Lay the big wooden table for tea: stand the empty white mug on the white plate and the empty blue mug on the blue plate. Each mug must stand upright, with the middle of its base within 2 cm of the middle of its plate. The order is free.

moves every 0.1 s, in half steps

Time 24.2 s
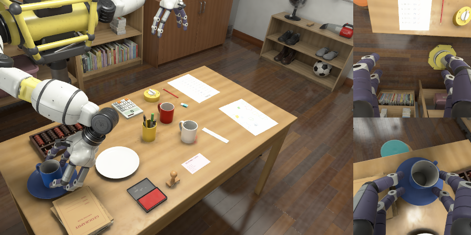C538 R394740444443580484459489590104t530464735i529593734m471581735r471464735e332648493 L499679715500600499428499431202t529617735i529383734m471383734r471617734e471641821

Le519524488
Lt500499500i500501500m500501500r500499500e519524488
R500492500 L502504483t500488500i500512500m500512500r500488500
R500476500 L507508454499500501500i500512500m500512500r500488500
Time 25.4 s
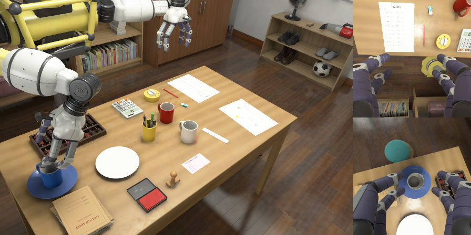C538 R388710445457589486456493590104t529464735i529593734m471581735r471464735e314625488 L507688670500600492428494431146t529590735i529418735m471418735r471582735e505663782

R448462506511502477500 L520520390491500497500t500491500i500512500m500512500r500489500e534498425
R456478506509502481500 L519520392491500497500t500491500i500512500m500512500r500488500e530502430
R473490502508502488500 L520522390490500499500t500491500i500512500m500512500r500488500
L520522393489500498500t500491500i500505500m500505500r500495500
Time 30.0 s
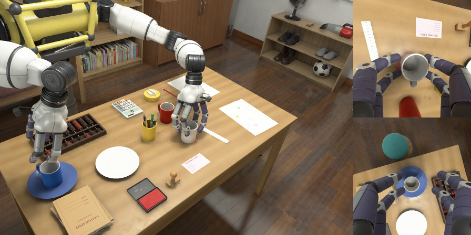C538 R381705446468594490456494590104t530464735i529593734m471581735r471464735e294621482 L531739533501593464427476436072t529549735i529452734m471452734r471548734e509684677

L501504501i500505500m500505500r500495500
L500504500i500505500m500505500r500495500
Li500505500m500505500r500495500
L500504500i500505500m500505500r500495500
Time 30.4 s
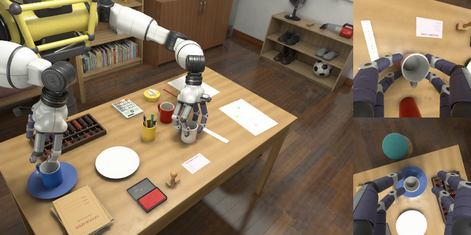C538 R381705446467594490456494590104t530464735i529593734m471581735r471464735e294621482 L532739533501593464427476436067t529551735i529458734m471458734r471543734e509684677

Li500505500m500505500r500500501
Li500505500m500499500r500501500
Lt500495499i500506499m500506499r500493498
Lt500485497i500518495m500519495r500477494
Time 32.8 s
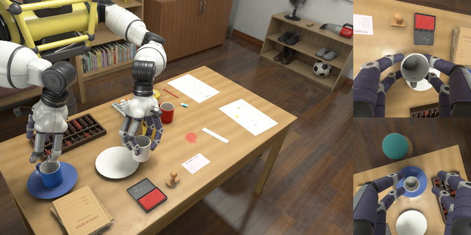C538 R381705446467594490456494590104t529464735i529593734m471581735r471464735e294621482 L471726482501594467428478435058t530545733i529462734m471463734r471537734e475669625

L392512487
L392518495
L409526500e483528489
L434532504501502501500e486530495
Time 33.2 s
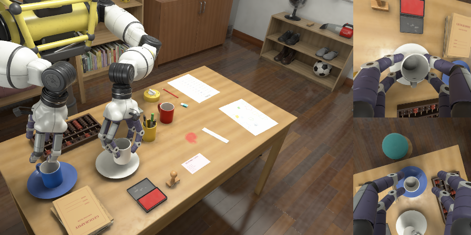C538 R381705446467594490456494590104t529464735i529593734m471581735r471464735e294621482 L451730480502594467428479434058t530545733i529462734m471463734r471538734e470673622

L461528504
L483514503
hold
hold
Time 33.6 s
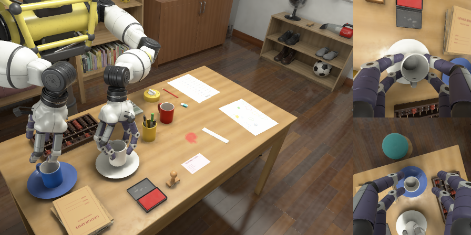C538 R381705446467594490456494590104t530464735i529593734m471581735r471464735e294621482 L447733481502595468427479435058t530545733i529462734m471463734r471537734e469676621

hold
L500502500
L500506500
L500510500
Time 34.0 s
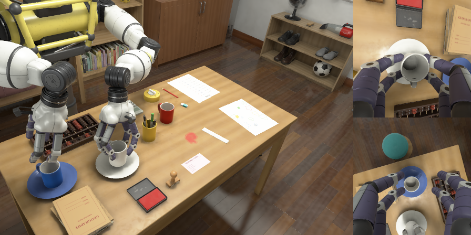C538 R381705446467594490456494590104t529464735i529593734m471581735r471464735e294621482 L447734481501595468427479435058t530545733i529462734m471463734r471537734e469676621

L500510500
L500510500
L500510500t499479495i501536486m501534487r501468489
L500510500
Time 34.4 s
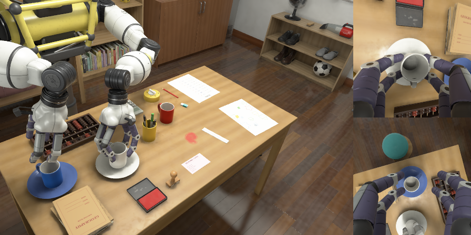C538 R381705446468594490456494590104t529464735i529593734m471581735r471464735e294621482 L447737481501595468427479435058t530545733i529462734m471463734r471538734e469677622

L500510500
L499508501
L499510501
L501510501
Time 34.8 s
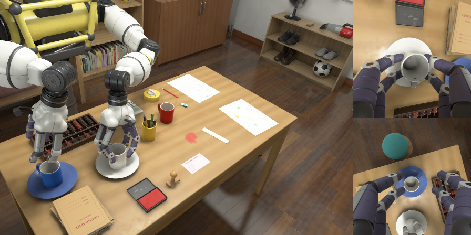C538 R381705446468594490456494590104t530464735i529593734m471581735r471464735e294621482 L447738481501595468427479435058t530546733i529462734m471464734r471538734e469678622

L500498500
hold
hold
hold
hold
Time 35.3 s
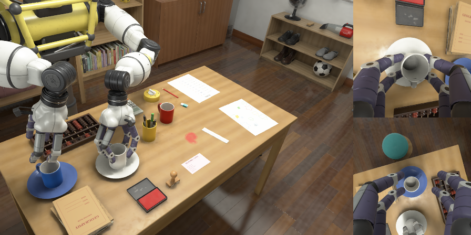C538 R381705446468594490456494590104t530464735i529593734m471581735r471464735e294621482 L447738481501595468427479435058t530546733i529462734m471464734r471538734e469678622

hold
L501498501t499483496i501529490m501527491r501473492
Lt500493499i500512497m500511497r500490498
Lt500501500i500499500m500499500r500501500
Lt500503500i500497500m500497500r500503500
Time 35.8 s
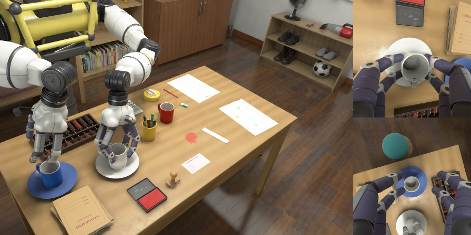C538 R381705446467594490456494590104t529464735i529593734m471581735r471464735e294621482 L447738481501595468427479435060t530547734i529461734m471463734r471539734e469678622

Lt500504500i500496500m500495500r500504500
Lt499516500i500479500m500478500r500520500
Lt499524500i500473499m500474500r500527499
Lt499516500i500480500m500480500r500520500
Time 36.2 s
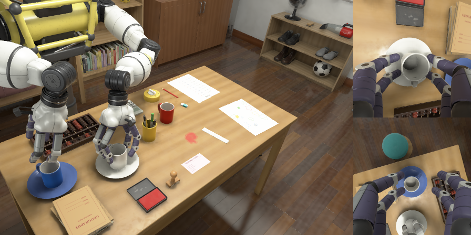C538 R381705446467594490456494590104t530464735i529593734m471581735r471464735e294621482 L447738481501595468427479435095t529563734i529443734m471444734r471556734e469678622

Lt500501500i500492500r500508500
L499500499
Li500501500
hold
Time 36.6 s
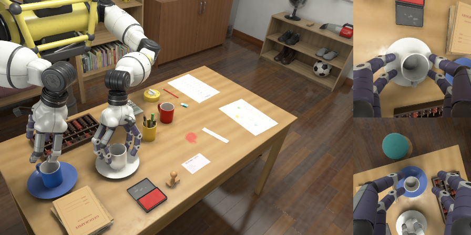C538 R381705446467594490456494590104t529464735i529593734m471581735r471464735e294621482 L447738481501595468427479435105t529565734i529435734m471436734r471565734e469678622

hold
L501470501
L501438501
L500406506
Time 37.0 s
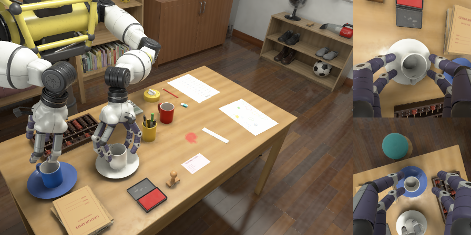C538 R381706446467594490456494590104t530464735i529593734m471581735r471464735e294621482 L447732481501594467427478435104t529564734i529436734m471436734r471564734e470675622

L498400514
L495396534
L488406554
L488426554e528476520
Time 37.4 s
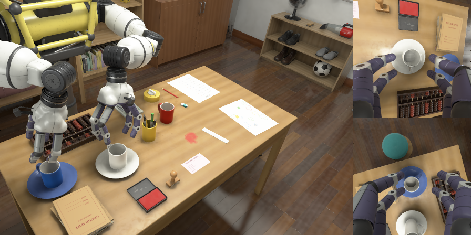C538 R381705446468594490456494590104t530464735i529593734m471581735r471464735e294621482 L446712487502594467427478435104t529564734i529436734m471436734r471564734e474665624

L491442541e517484514
L495472523e506492505
L497492509
hold
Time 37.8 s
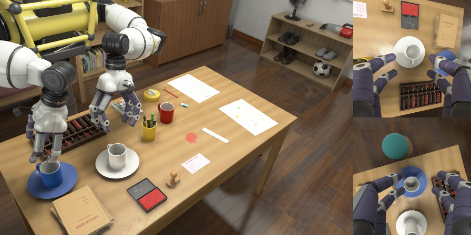C538 R381705446468594490456494590104t530464735i529593734m471581735r471464735e294621482 L445703493502594467427478435104t529564734i529436734m471436734r471564734e477663627

hold
hold
hold
hold
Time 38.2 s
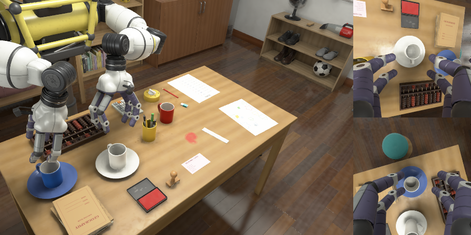C538 R381705446467594490456494590104t529464735i529593734m471581735r471464735e294621482 L444704493501595468427479435104t529564734i529436734m471436734r471564734e477663626

hold
hold
hold
hold
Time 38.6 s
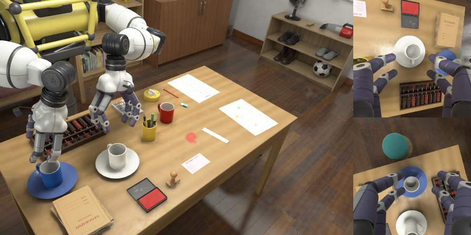C538 R381705446467594490456494590104t529464735i529593734m471581735r471464735e294621482 L444704493501595468427479435104t529564734i529436734m471436734r471564734e477663626

hold
hold
hold
hold
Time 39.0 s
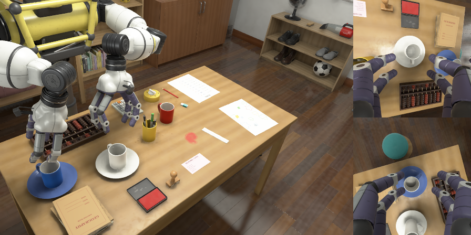C538 R381705446467594490456494590104t529464735i529593734m471581735r471464735e294621482 L444704493501595468427479435104t529564734i529436734m471436734r471564734e477663626

done
